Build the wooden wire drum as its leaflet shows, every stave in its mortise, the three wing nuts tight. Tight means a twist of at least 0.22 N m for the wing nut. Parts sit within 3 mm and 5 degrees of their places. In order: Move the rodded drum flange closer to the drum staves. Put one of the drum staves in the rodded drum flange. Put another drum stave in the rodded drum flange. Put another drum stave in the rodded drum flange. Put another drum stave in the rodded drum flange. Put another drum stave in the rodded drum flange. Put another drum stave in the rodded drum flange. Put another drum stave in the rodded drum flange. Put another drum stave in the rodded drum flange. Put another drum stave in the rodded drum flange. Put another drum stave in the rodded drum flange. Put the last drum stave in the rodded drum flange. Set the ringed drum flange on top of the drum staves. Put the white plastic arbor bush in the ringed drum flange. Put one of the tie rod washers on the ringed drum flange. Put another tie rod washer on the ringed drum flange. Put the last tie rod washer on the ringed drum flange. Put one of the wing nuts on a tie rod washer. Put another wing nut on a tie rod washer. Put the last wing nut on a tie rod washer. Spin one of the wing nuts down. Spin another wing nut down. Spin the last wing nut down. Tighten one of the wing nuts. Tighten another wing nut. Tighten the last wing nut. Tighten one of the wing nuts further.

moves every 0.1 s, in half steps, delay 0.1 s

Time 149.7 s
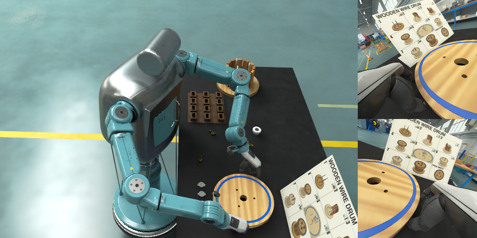C544 R567820422511594532594500466026t513518624i515576625m506543574e468763427 L588820483489594468405500532027t513482624i515425626m506456574e579750575

R505478510t503500500 L495476492e500482496
R503462511t504500500 L498460492497504501500t503499501e503470499
R499450513501502498500t505500500i501499500 L500448493497506501500t504499501
R497438517501506498500 L503438492499510502500t505499501
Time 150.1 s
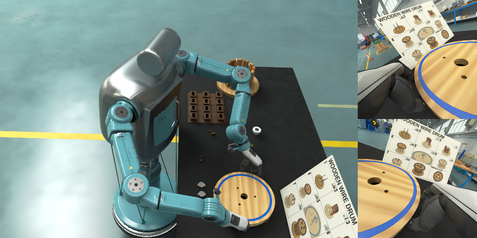C544 R566814422512594532594500465027t512518624i514576625m506543574e467760425 L589814483489594468406500533027t512482625i514424626m506456574e580746576

R495426520500510500500t506500500 L508426495500514500500
R495420527500512500500t506501500 L513416498498516499500t506499500
R494418536503512499500t507501500i502498500 L515414507497516501500e506448528
R498420546503512499500 L519418514499516502500t506499499i502501499
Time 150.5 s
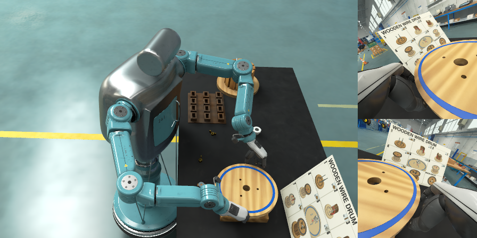C544 R564799426514594530590500457027t513518624i515576625m506543574e462753423 L592799484486594469409500542027t513482625i514424626m506456574e582737581

R501424555501514498500 L522422521499518502500t507499499
R504430566500514500500t507501500 L526430530497518501500
R508436575500514500500t507501501 L527436540498518499500t505499500
R510446583501514498500 L530446547498518499500t503495500i501505500m500500499
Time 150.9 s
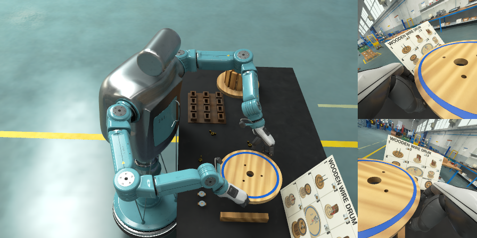C544 R564787435517594528586500448027t514518624i515576625m506543574e462749422 L598787490483594471414500550026t514482624i515424625m506456574e582731588

R514458588503514499500t507502500 L530456551497518501500t502490499i501509499m500500497e500482557
R516466592503514499500t508502500 L531466557499516502500t503487498i502513498
R517474595501514498500 L531474559500516500500t503489499i502511499m500500497
R517482598501512498500t508503500 L530482561500516500500t503496500i501506500m500500497
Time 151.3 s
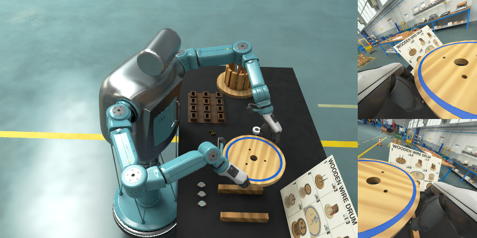C544 R566779451520594527580500439027t514517624i515575625m506543574e469746423 L605779503480594473419500559017t512475623i515429624m506456571e583728601

R518488596500512500500 L528488562497516501500t503501501i501502501m500500497
R520492597500512500500t509503500 L528494562497514501500t504503501i501500501m500500497
R520494597501512498500 L529494563499514502500t504503501i501499500m500500497e490508550
R520496597501510498500 L527496563500514500500t504504501m500500499e491504541
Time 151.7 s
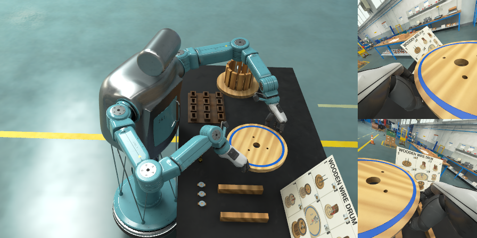C544 R570778471523594524573500432027t514517624i516575625m506543574e484745430 L614778519477594475426500567018t511475624i514428625m507456567e581731616

R521496595501510498500t509504500 L527496563500514500500i501499500m500500502
R523494596501512498500t509504500i500499501 L527498563500514500500t504503500i501499500m500500503
R523496596501512498500 L528498562500514500500t504503500m500500503
R520496593501512498500i500498500 L527496559500514500500m500500503
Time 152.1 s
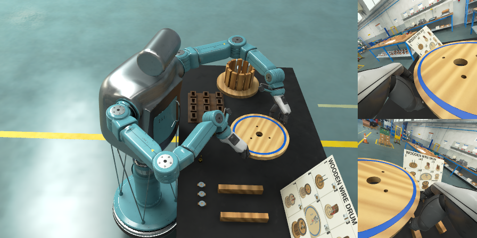C544 R573778490525594523567500426027t514518625i515576626m506543574e498744441 L621778533475594477432500573023t512479624i514425625m507456569e579734624

R519496587501512498500t509504500 L522498556499514502500
R518494574500510500500 L518498547499512502500i501501500m500500502
R514496561500506500500t510504499 L513498536500510500500
R511496540501504498500 L505496519
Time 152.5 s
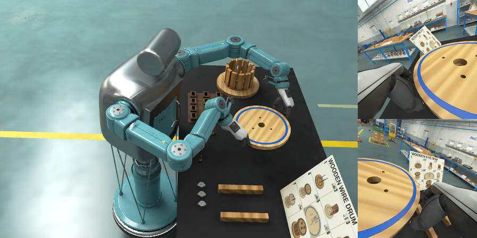C544 R576778503526594521563500422027t514518625i515576626m506543574e507743451 L626778543473594478437500577024t512479624i514425625m507456571e578736627

R506496520 L497498505m500500501
Ri501498499
Rt509504500
hold
Ri501498500 B499501501
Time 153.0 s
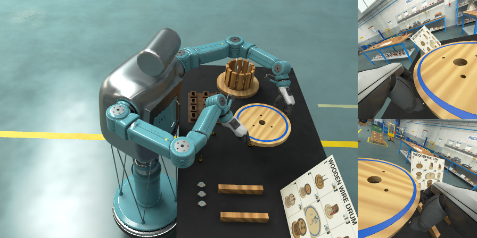C544 R576778506526594521562500421026t515518624i515575625m506543574e509743455 L627778546473594479438500578024t512480624i514424625m507456572e577736628

B496508510
B491521526
Rt509504500 B485535542
B480545554
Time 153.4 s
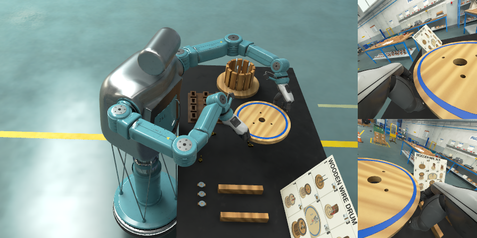C544 R579778517525594523566500425026t515518624i515576625m506543574e517743467 L628778559475594478434500575024t512480624i514424625m507456572e573736645

B477549558
B478546556
B483538546
B489525532
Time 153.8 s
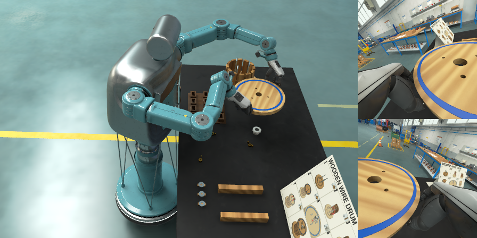C544 R586778557522594526577500436026t515518625i515575625m506543574e530743493 L627778606478594474423500564024t512480624i514424625m507456572e562736677

B495511515
R505496496 B498509511
B498519522
B495535539
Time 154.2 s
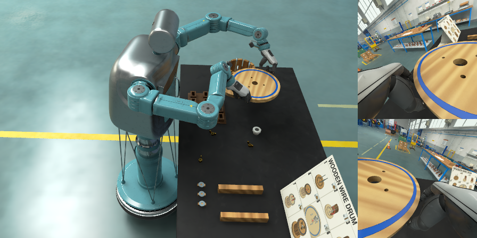C544 R586778573520594527581500441026t515518625i515575625m506543574e536743506 L625778625480594472419500558024t512480624i514424625m507456572e554736692

B492548552
B491553558
B491551556
B493542547
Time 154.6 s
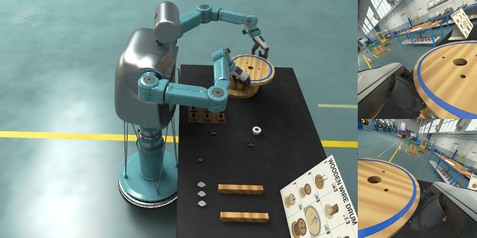C544 R590778611516594530588500453026t515518625i515575625m506543574e549743536 L620778668484594470411500546024t512480624i514424625m507456572e541736722

Rt508504499i500497500 B495529533
Ri500497501 B498514516
hold
hold
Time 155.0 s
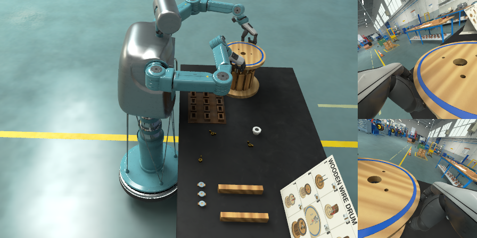C544 R588778639512594531593500463026t515518624i515575626m506543574e555743560 L612778699488594468407500536024t512480624i514424625m507456572e527736744

hold
Rt508505500
Ri501498499
R501496506
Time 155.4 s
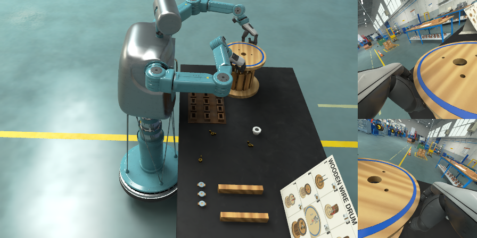C544 R588778637513594531593500463026t515518624i515575626m506543574e555743559 L612778697487594468407500537024t512480624i514424625m507456572e528736743

hold
hold
R500506507498502499500 L494512491497504498500
R499516506497502498500e501492510 L494526491495504497500
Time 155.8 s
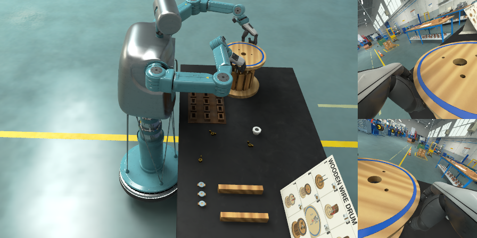C544 R588778637513594531593500463026t515519624i515575625m506543574e555743559 L612778697488594468407500536025t512480624i514424625m507456572e528736743

R499526506e500486507 L494534491
R501526506 L495532490
R502520504501500498500 L495522490
R501514506t508504500 L495516490
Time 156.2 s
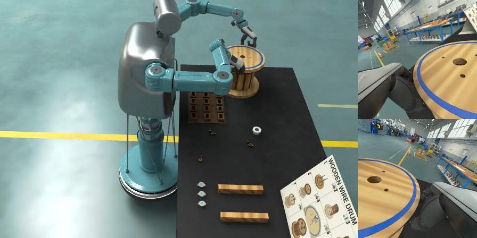C544 R588783637514595529593498462026t515518624i515575625m506543574e555742560 L612784697489594467407502537025t512480624i514424625m507456572e527739744

R503508507 L496510491
R503508507 L496510491
R501510506 L496512491
R501516506 L496518491
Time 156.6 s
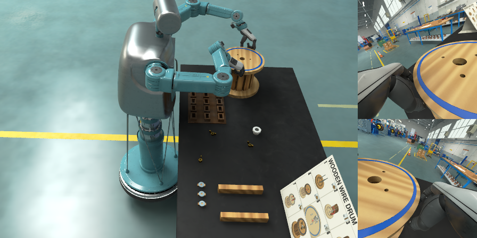C544 R588786637514595529593498463026t515519625i515575625m506543574e555744559 L612787697489594466407502537025t512480624i514424625m507456572e527740744

R501524506 L496524491
R502528504 L497528493
R502526504t504501500 L497526493t503498500i502503500m500500499
R503520502t503501500i500501500 L498522496
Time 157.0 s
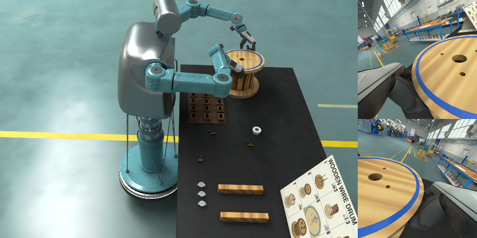C544 R587790638514594530593498463023t518520625i516574625m506543574e555746560 L612791696489593466407502538025t513481624i514424625m507456572e527742744

R502514504 L499516497t502499500
R502512504t503501499 L499512497m500500499
R502512504t502501499i500501500 L498512496
R502514504 L498514496
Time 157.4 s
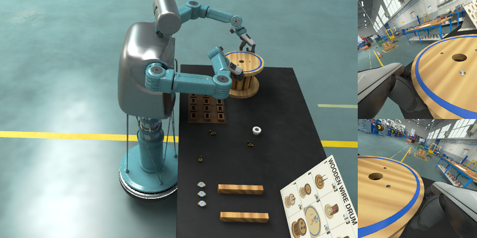C544 R588794638514594530593498463024t518519624i515575625m506543574e555748560 L612795696488593466407502538024t514480624i515425625m507456571e528744743

R502512504t502500500 L497514498
R501510503t501500500 L497512498
Rt501500501
Lm500500501
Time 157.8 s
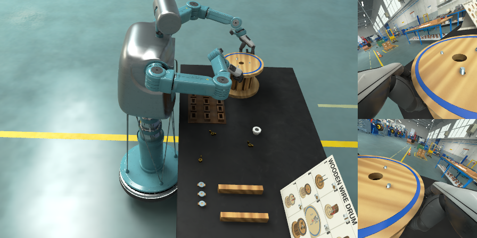C544 R588797638514594530593498463025t517519624i515575625m506543574e555749560 L612798696488593466407502538024t514480624i515425625m507456571e528745743

Rt501500501 L499502497t501500500
Li500501500
Rt501501500
L497496498
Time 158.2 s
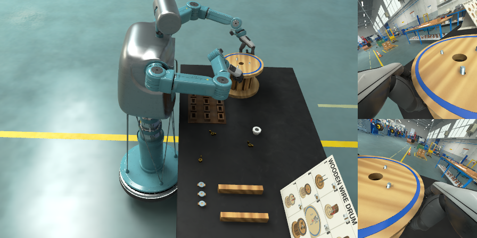C544 R588797638514594530593498462026t516518625i515575625m506543574e555749560 L612798696488593466407502538024t514480624i515425625m507456572e528745743

R502494504t501501500 L497494498t501501500
R501490503 L499490497
R501486503 L499488497
R502484501 L499486497t501499500i501502500
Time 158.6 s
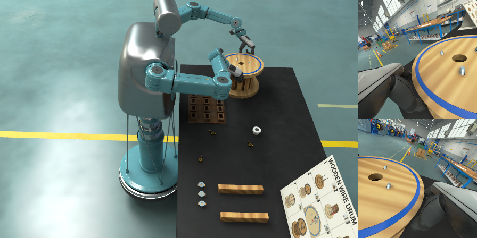C544 R588796638514595530593498462026t515518625i515576625m506543574e555749560 L612797696488593467407502538025t514481624i514425625m507456572e528745743

R501484503 L498486496t502497500i501504500m500500499
R501484503 L498486496t502496500m500500498
R500486504t502501499 L498486496
Lt502498500i501503500m500500498
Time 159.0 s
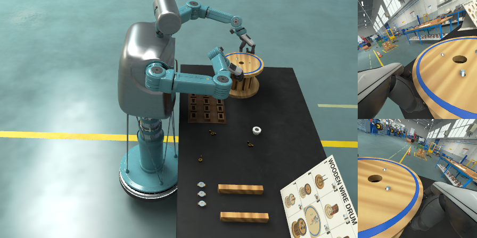C544 R588794637514595529593498462027t515518625i515576625m506543574e555747560 L612795696488593467407502538023t513479624i514425625m507456570e527744744

R500492504 L498492496498500499500t502500500i501502500m500500499
Li501501500m500500501
hold
Ri501498501 Lt502500500
Rt502500501 Li501501500m500500501
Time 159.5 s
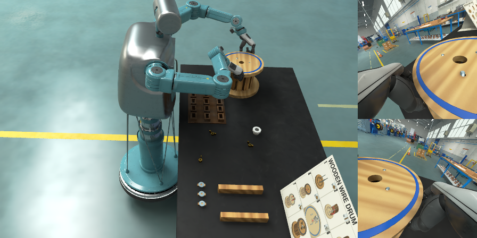C544 R588793637514595529592498462026t515519624i515577626m506543574e555747560 L612795696488593466407502537024t513480624i514425625m507456570e527744744

R501500503503500502500 L499496494503502502500m500500502
R501502503505500503500 L499494494505502503500
R500506504507500504500i501497499 L499494494507502504500t502501500i501501500
R500504504507498504500 L498496496507500504500
R500504504505498503500t503502500 L498498496505500503500
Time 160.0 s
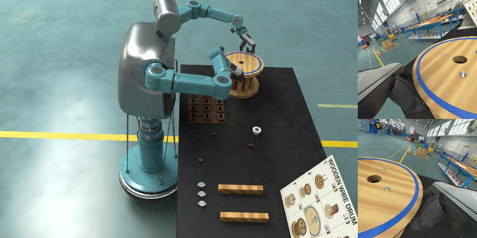C544 R588795637512594532592501461027t515517625i515576626m506543574e555748559 L612794696486594469407499538024t513480624i514425625m507456572e528743743

R500504504505500503500 L496498495503500502500
R500504504503500502500 L499498494
R500502504 L499500494502502501500
Rt503502500
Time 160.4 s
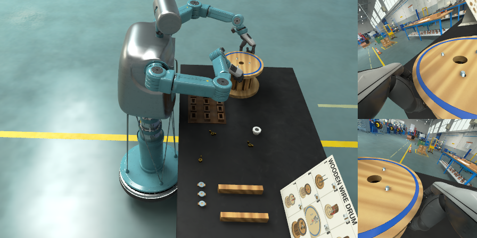C544 R588796638510593535592504462026t515518625i515575625m506543574e555750557 L612795696485595472407496537025t513481624i514425625m507456572e529742742

hold
hold
R501500503 L499500494499502502500
R501504503501500503500t503503499i501499500 L500504493
R501506503 L500506493
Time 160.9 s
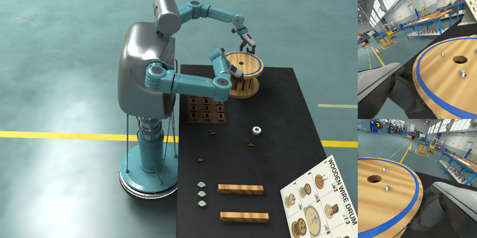C544 R588797638510593535592504462026t515518625i515575625m506543574e555750557 L612795696483595472408495538025t513481624i514425625m507456572e530742742

R501504503 L500504493
R500504504 L499504494
R501504503t503501500 L499506494
R501504503 L499506494
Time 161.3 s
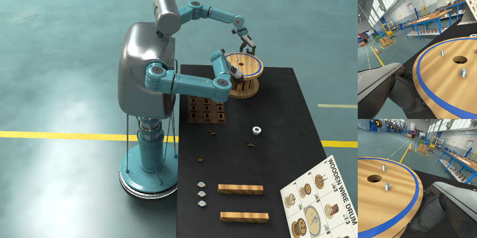C544 R587798638509593535592506461025t515519624i515575625m506543574e554751557 L612797696483595472408494538025t513481624i514425625m507456572e530743741

R501504503 L497506493
R501506503t504501501 L499504494e500494500
R500506504 L499504494
Rt503501501i501499501 L499506494t502499500
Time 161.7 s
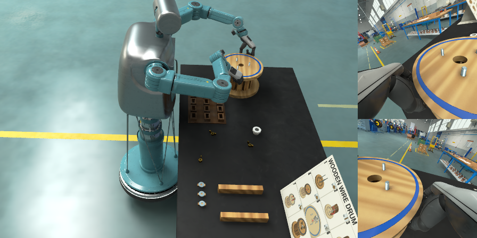C544 R587800638509593536592505461026t516519624i515575625m506543574e554752557 L612798696483594472408495538025t513481624i514425625m507456572e530743741

Li501502500
L498502496t502498500m500500499
R501502503i500498500 Lt502497500i501503500m500500498
hold
R498502499i500498499 L500500500t502498500i501502500
R495502490 L504500509t502499500
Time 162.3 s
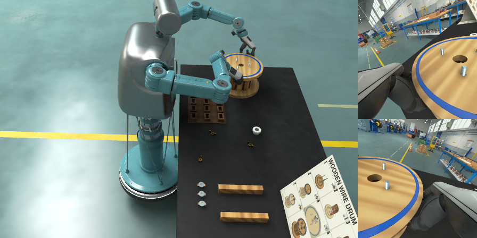C544 R587800638509593536592506462026t516518625i515575626m506543574e554752557 L612799696483594472408495538024t513480624i515426625m507456570e530743741

R492502479t501501499 L506500520t502500500i501501500
R488502469i500501500 L512500531m500500501
R488488474t498499499 L511490528502500501500t500502501i500498500m500500504
R494466487t498499500 L506474513t500502501
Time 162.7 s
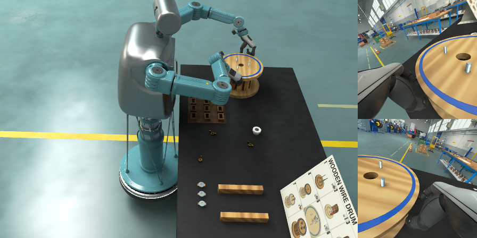C544 R586800634509593536592505462024t517519624i515574625m506543574e554752553 L613799700483594472408495538023t515479624i516427625m507456570e531744741

R497440486 L502454504
R492422474497498501500 L499436502
R486422451494494501500 L500424500
R481434427493492500500 L500422500
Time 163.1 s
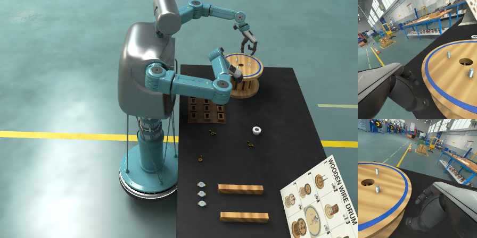C544 R584789630509593535592505462026t516518624i515575625m506543574e554746549 L614790702483595472408494538025t515481625i515425625m507456574e531741741

R478454411490492501500 L501432498e502470497
R474470402490492501500 L501448498e499476497
R472478398490490501500 L500468500e502482497
R472482398490490501500e450494403 L500486500
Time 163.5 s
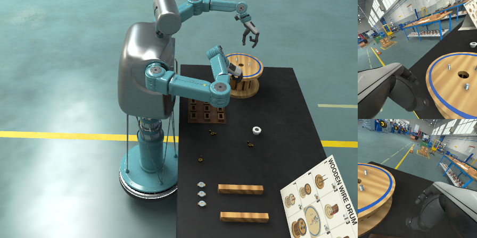C544 R580779612507595530594503467026t516518624i515575625m506543574e550739533 L614776702483595473408494538025t515481625i515425625m507456574e531735741

R473482399489490503500e442492408
R473484399489490503500
R473482399490490501500
R470484397490492501500
